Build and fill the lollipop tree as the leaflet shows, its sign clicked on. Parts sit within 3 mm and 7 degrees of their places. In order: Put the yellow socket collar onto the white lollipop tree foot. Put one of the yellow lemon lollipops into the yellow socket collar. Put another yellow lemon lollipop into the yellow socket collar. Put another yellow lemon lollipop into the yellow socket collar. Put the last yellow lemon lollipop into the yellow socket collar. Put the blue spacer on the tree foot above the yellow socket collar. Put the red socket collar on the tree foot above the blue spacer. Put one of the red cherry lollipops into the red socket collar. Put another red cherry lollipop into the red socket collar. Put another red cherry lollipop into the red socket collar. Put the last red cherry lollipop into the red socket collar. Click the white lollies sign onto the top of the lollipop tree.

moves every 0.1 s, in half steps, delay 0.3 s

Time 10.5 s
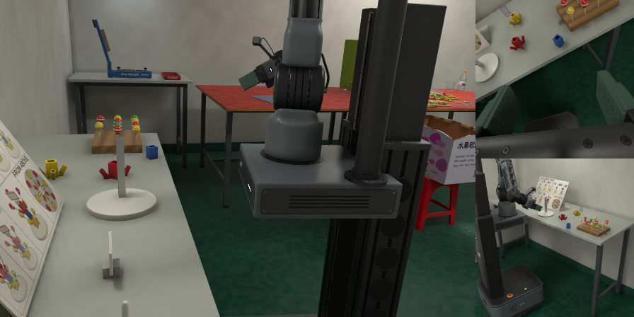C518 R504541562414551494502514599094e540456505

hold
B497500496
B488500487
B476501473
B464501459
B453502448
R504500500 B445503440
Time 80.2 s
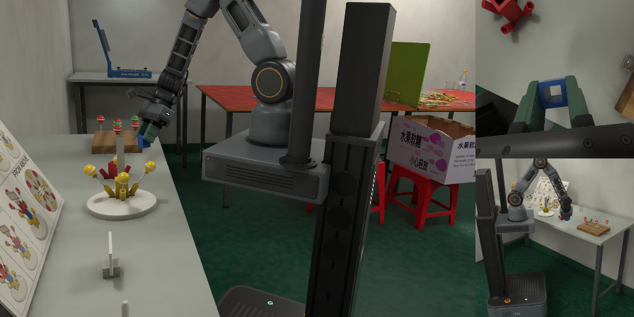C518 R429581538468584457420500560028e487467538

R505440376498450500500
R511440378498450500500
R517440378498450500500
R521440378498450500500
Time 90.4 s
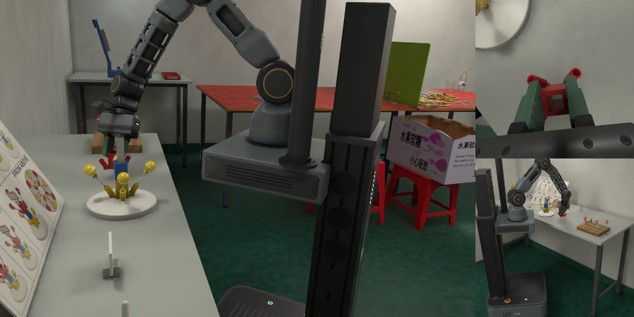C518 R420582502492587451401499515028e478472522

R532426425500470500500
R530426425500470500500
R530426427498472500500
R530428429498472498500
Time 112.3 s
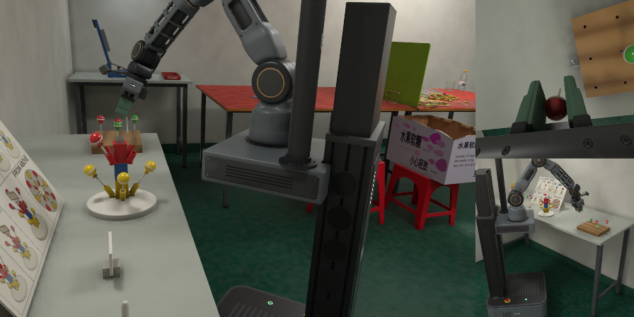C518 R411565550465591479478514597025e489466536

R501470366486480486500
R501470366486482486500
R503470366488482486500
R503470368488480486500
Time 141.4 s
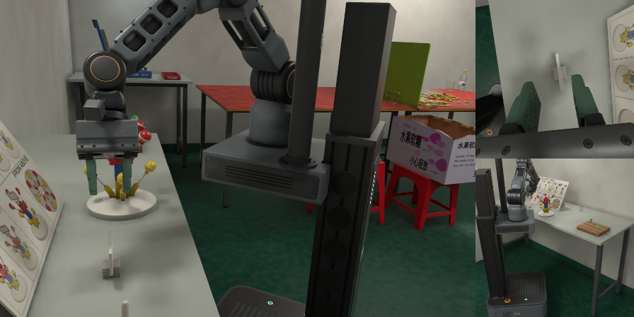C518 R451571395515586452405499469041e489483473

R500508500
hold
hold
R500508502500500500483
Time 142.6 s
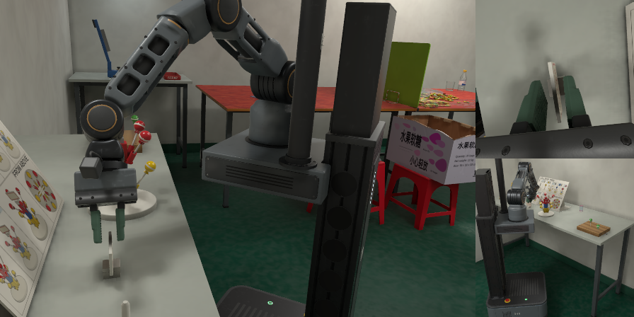C518 R452589393515587452405500470024e485493467

hold
hold
hold
R500500500500502500476
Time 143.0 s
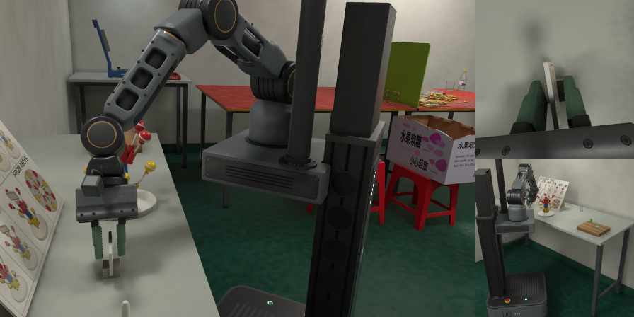C518 R452593392515587452405500470024e484495467

hold
R500500500500500500500
hold
hold
hold
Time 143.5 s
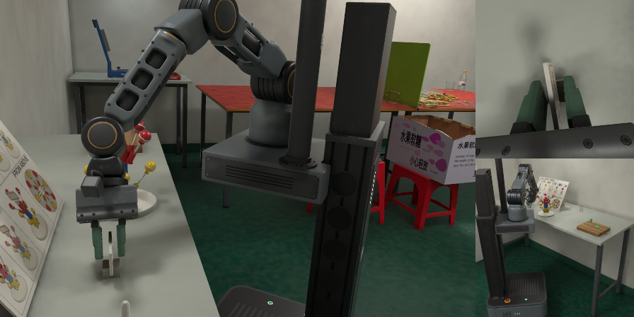C518 R452593392515587452405500470015e485495466

hold
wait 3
R500488502
R500474502
R500452510
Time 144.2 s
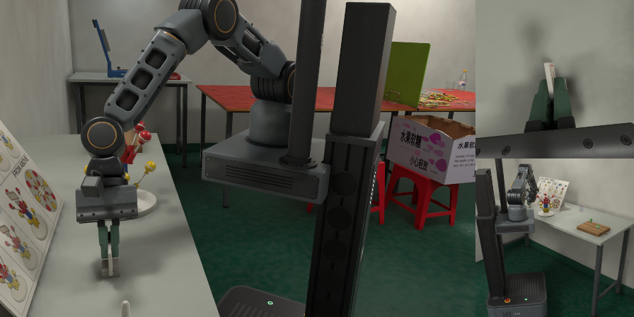C518 R451593392515587452405500470004e484495466

R498436522500498500500
R495416544500496500500
R493406562500496500500
R490408580500494500500
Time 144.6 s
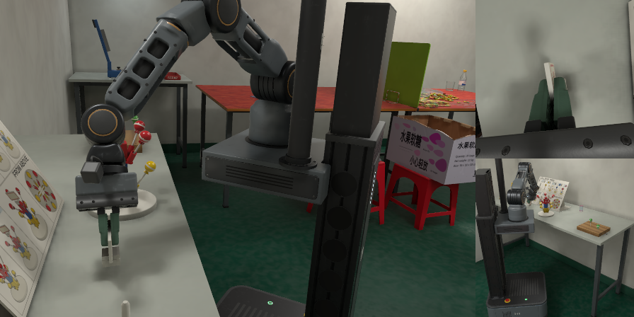C518 R451584395515587452405500470004e486489470

R490414592500494498500
R488420600502494498500
R488426604
R488434608500496500500
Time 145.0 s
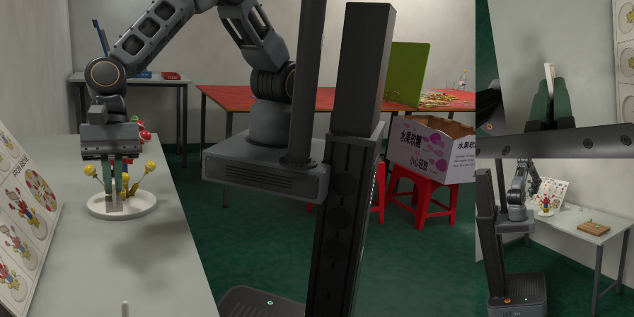C518 R449563413517586452406500466004e491474483

R488438612
R485440614
R485444614
R485454616
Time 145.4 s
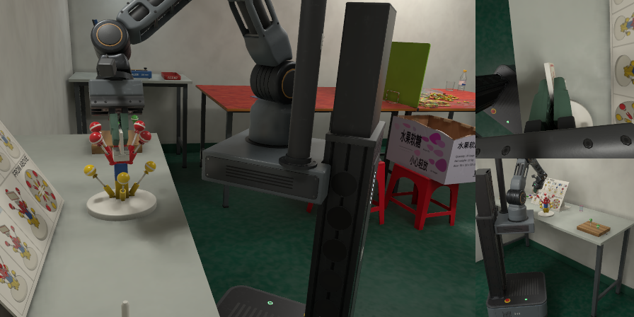C518 R446549436517586453407499464004e497463498

R488468612502502498500
R490504586502504498500
R493538554
R495546526500502500500
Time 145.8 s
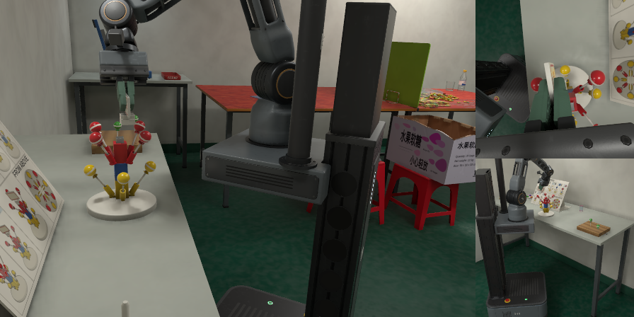C518 R443540460517586453406500465004e504458510

R498532510
R500516502
hold
hold
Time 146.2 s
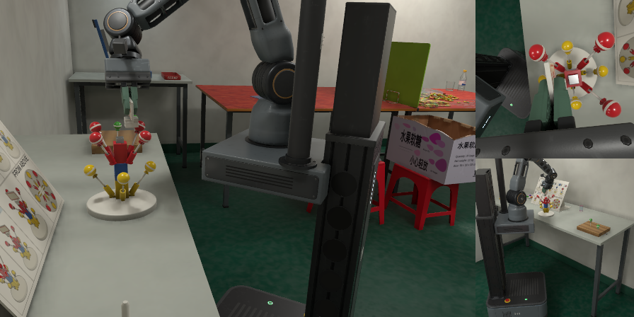C518 R443548465517586453406500466004e502459511

hold
R498500498
R496500496
R494502494
R492502494
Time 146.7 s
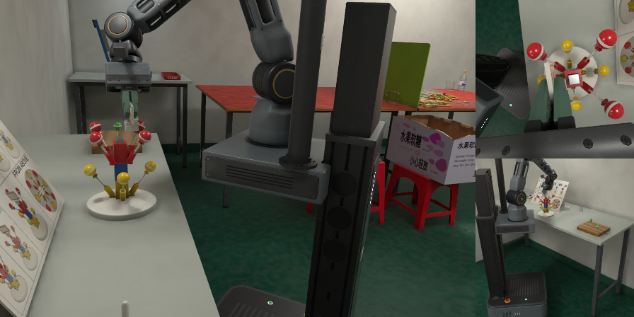C518 R442549464517587453406500466004e501459511

R490502494
R492502494
R492502494
R492502494502500502500
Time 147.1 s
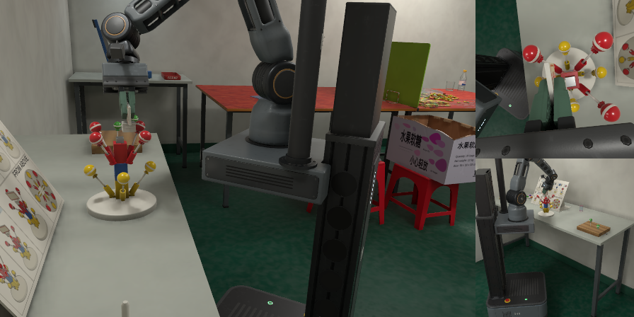C518 R441549463517587453406500466004e499460510

R492502494
R492502494
R492502494
R492502494
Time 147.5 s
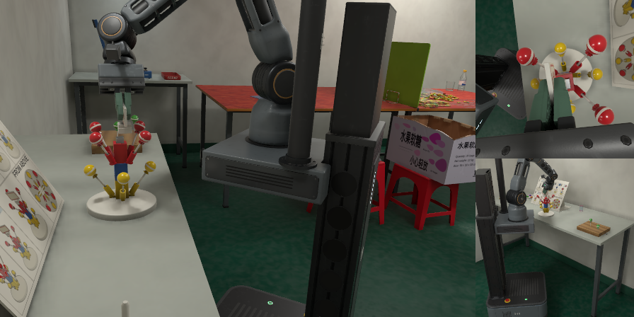C518 R439550462516587454406500466004e498460509

R492504494
R494506496
R496510498
R500510498
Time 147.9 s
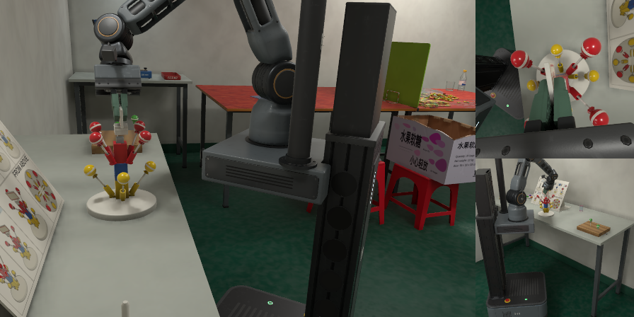C518 R437550460516587454406500466004e496461509

R500510500
R500510500
R500510502
R500510500
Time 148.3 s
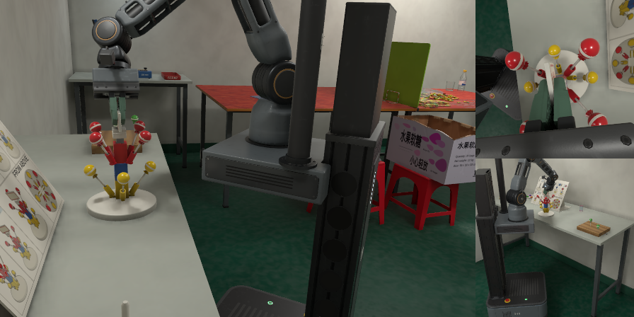C518 R437552460516587454406500466004e495462508

R500512500
R500510500
R500508500
R500500500
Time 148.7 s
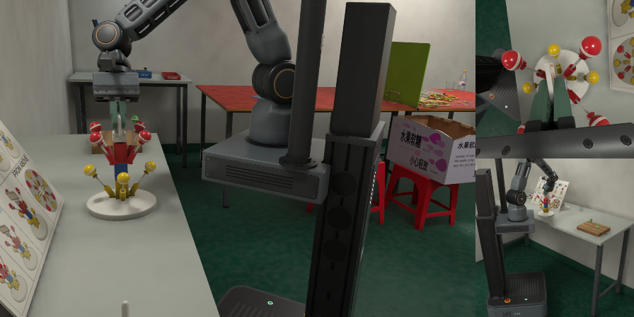C518 R437555460516587454406500466004e494463508

hold
hold
hold
hold
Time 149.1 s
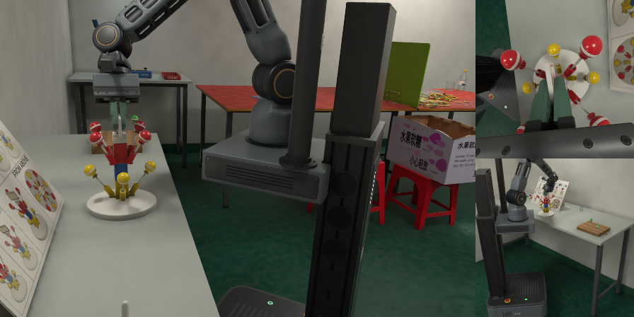C518 R437555460516587454406500466004e494463508

hold
R500502500
R500506500
R500508500
R500512500
R500518500
R500522500
R500526500
R500528500
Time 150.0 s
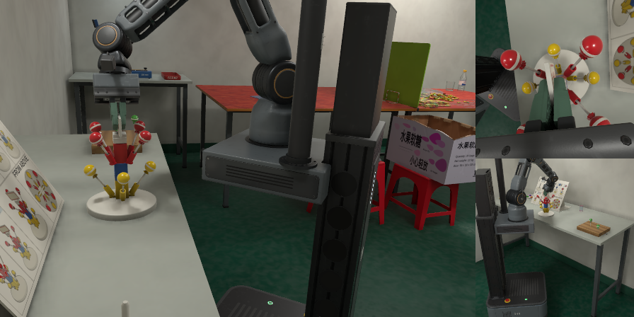C518 R437555460516587453406499466004e494463508

R500532500
R500536500
R496502500500500500500
R498502500
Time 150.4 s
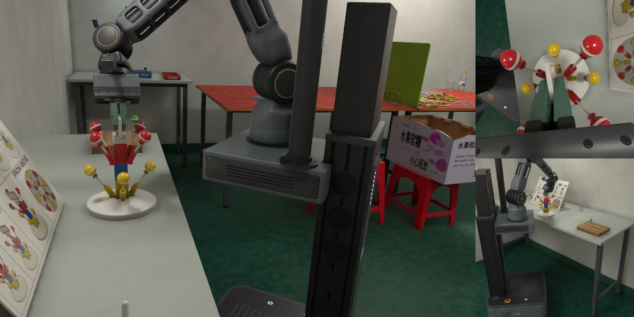C518 R437555460516587453406499466004e493463507

R498502498500500500500
hold
hold
hold
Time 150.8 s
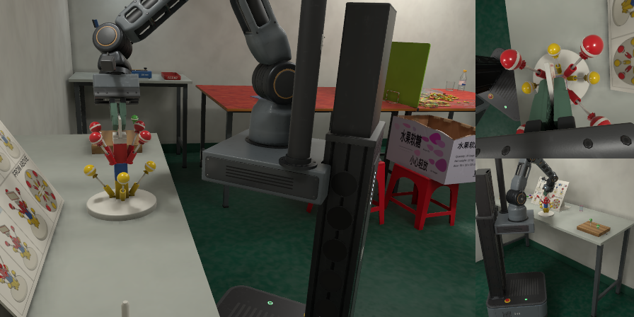C518 R437555460516587453406499466004e494463508

R500500500
hold
hold
hold
R500500500500500500520
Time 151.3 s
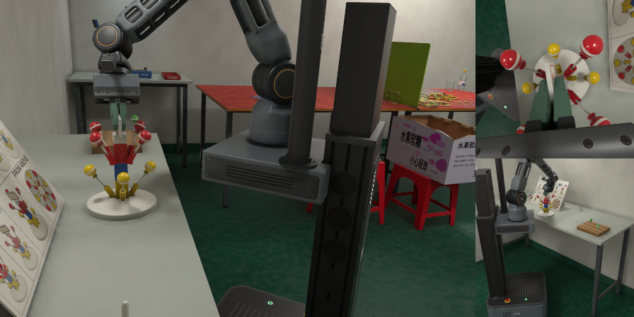C518 R437555460516587453406499466004e494463508

hold
hold
hold
hold
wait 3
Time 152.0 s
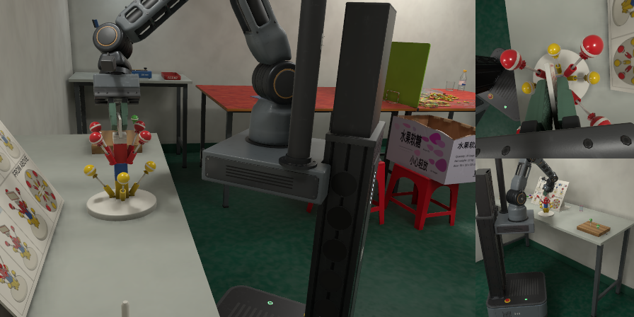C518 R437555460516587453406499466019e494463508

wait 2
R498494504500500500536
R496484510
R494470516
R494458522
R498444522500500504500
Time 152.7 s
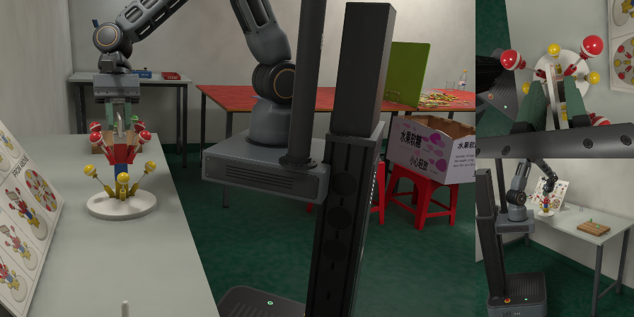C518 R437553461516587453406499466024e495462508

R506434516498502510500
R518426506494502520500
R526426497491502526500
R526434493491500526500
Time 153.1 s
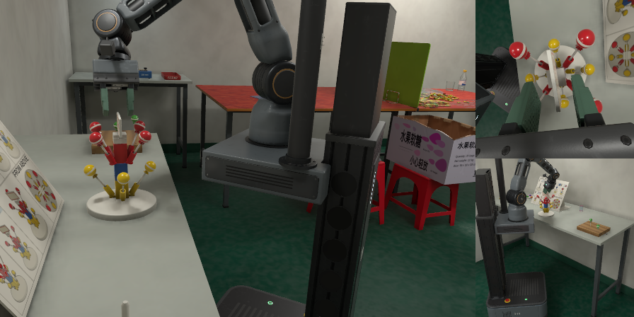C518 R436544465514587453406497466049e501459512

R522446494492500520500
R514464496494500514500
R510478498496500508500
R504490498
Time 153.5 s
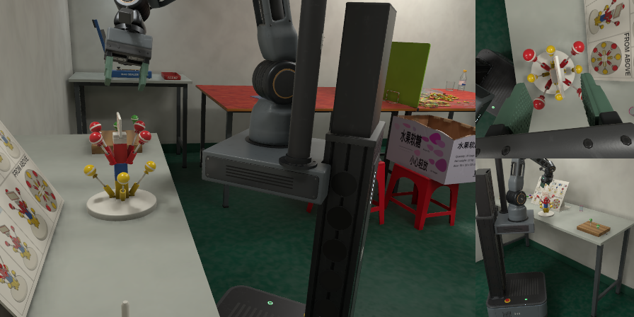C518 R441529464498585448408479468060e517454516

hold
hold
hold
hold
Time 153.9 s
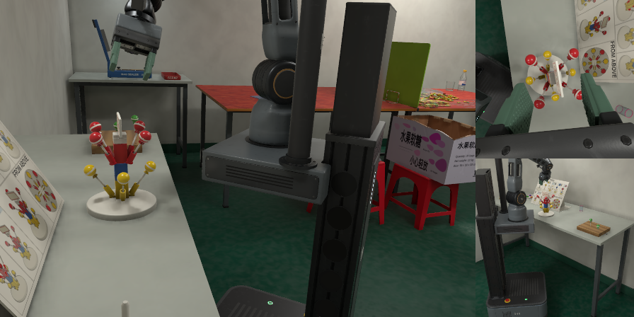C518 R443525464494584446409473469060e521454518

hold
hold
hold
hold
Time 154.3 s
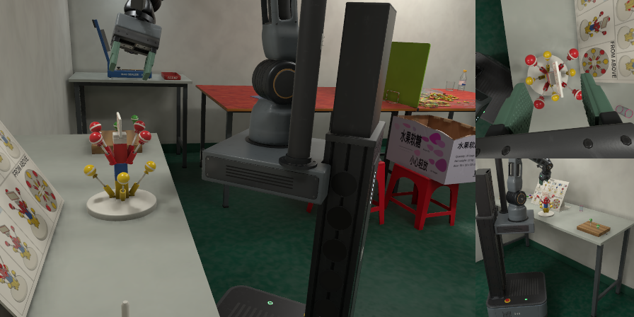C518 R443525464494584446409473469060e521454518

hold
hold
hold
hold
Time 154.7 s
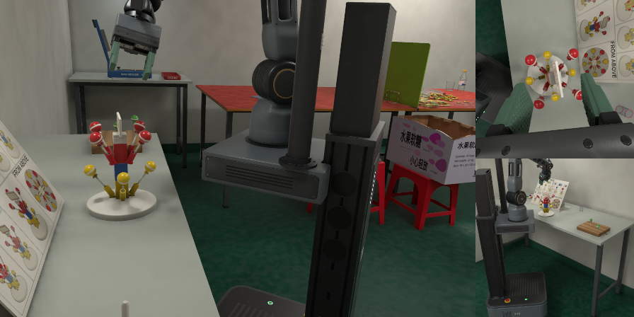C518 R443525464494584446409473469060e521454518

done
